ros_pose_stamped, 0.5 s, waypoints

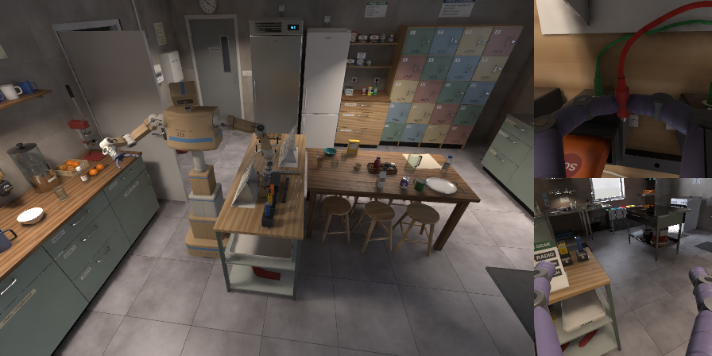R 441 -312 439, 44 89 -7, 89 -45 -13, 126, tips 0 -74 146, 0 74 147. L 218 611 98, 15 -16 -98, -99 -1 -15, 5, tips 0 11 129, 0 -11 129. Base. Camera 1794 831 1324, -81 -10 -58, -11 99 -2
right_pose: {position: {x: 0.4410, y: -0.3124, z: 0.4394}, orientation: {x: -0.645, y: -0.346, z: -0.554, w: 0.397}}
right_gripper: {position: 0.1261}
right_thumb: {thumb_x: 0.0000, thumb_y: -0.0744, thumb_z: 0.1461}
right_index: {index_x: 0.0000, index_y: 0.0736, index_z: 0.1467}
left_pose: {position: {x: 0.2176, y: 0.6113, z: 0.0982}, orientation: {x: 0.701, y: -0.705, z: 0.109, w: 0.003}}
left_gripper: {position: 0.0046}
left_thumb: {thumb_x: 0.0000, thumb_y: 0.0105, thumb_z: 0.1285}
left_index: {index_x: 0.0000, index_y: -0.0107, index_z: 0.1290}
base: {forward: 0.0000, left: 0.0000, turn_left: 0.000}

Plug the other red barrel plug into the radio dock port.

right_pose: {position: {x: 0.4415, y: -0.3124, z: 0.4392}, orientation: {x: -0.644, y: -0.346, z: -0.555, w: 0.397}}
left_pose: {position: {x: 0.3536, y: 0.5973, z: 0.0822}, orientation: {x: 0.712, y: -0.681, z: 0.145, w: -0.096}}
left_gripper: {position: 0.0000}
left_thumb: {thumb_x: 0.0000, thumb_y: -0.0032, thumb_z: 0.1188}
left_index: {index_x: 0.0000, index_y: 0.0123, index_z: 0.1133}
base: {forward: 0.0001, left: 0.0000, turn_left: 0.000}
